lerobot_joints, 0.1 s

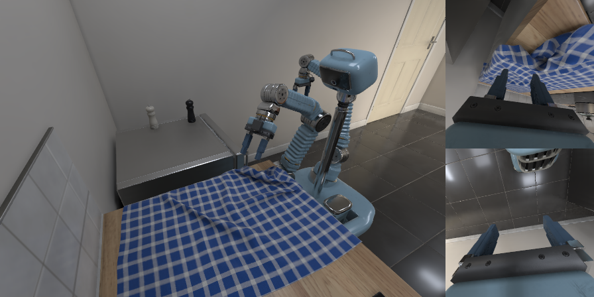R joints -12 12 16 64 -23 114 21, 425 -203 931, 0 0 -100, 0 100 0, 94. L joints 80 -45 -12 89 -22 79 21, -78 488 993, -27 55 -79, -89 -46 -1, 48. Torso joints 238. Camera -575 806 1405, 77 -33 -55, -41 -91 -4
{"right_j1.pos": -11.8, "right_j2.pos": 11.6, "right_j3.pos": 16.5, "right_j4.pos": 63.5, "right_j5.pos": -22.8, "right_j6.pos": 113.5, "right_j7.pos": 20.6, "right_grip.pos": 100, "left_j1.pos": 80.0, "left_j2.pos": -45.0, "left_j3.pos": -12.0, "left_j4.pos": 88.7, "left_j5.pos": -22.2, "left_j6.pos": 79.2, "left_j7.pos": 20.5, "left_grip.pos": 51, "t1.pos": 238.4}

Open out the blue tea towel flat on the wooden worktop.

{"right_j1.pos": -11.7, "right_j2.pos": 11.6, "right_j3.pos": 16.5, "right_j4.pos": 63.5, "right_j5.pos": -22.8, "right_j6.pos": 113.5, "right_j7.pos": 20.6, "right_grip.pos": 100, "left_j1.pos": 85.1, "left_j2.pos": -48.3, "left_j3.pos": -13.7, "left_j4.pos": 89.3, "left_j5.pos": -19.5, "left_j6.pos": 85.0, "left_j7.pos": 16.8, "left_grip.pos": 52, "t1.pos": 238.3}
